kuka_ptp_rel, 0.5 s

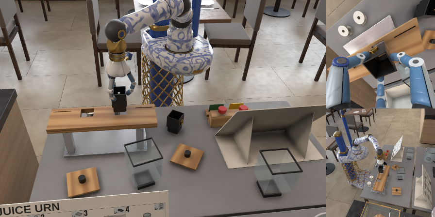R joints 24 58 -57 60 45 82 -85, 451 -447 242, 0 -1 -100, 97 25 0, 58, tips 0 -38 146, 28 17 145, -35 20 146. Torso joints 528. Base. Camera 1359 -664 891, -72 32 -62, 39 92 3

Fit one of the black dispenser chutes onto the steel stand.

PTP_REL {A1 -0.19, A2 0.63, A3 0.50, A4 1.16, A5 0.18, A6 -1.61, A7 -0.14}
GRIP(43.2)
SET_thumb({thumb_x -1.0, thumb_y 0.2, thumb_z 0.5})
SET_index({index_x 1.1, index_y 0.0, index_z 1.0})
